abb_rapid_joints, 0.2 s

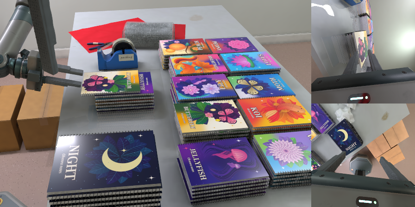R joints 95 5 -78 70 -90 103 -114, 662 45 442, 0 0 -100, 0 -100 0, 128. L joints -30 57 -53 124 117 101 33, 250 490 99, 72 65 -26, 19 17 97, 36. Torso joints 846. Camera 1037 -134 667, -49 66 -57, 81 59 0
T_ROB_R: MoveAbsJ [94.8,4.8,-77.8,70.5,-89.7,103.4,-113.8], vmax, fine, tool0;
T_ROB_R: g_MoveTo 128.0;
T_ROB_L: MoveAbsJ [-29.8,57.3,-52.6,124.3,116.5,101.1,32.9], vmax, fine, tool0;
T_ROB_L: g_MoveTo 35.8;
Set_torso [846.4];

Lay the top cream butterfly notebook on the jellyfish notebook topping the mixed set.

T_ROB_L: MoveAbsJ [-28.6,59.6,-50.5,123.9,119.9,98.9,33.7], vmax, fine, tool0;
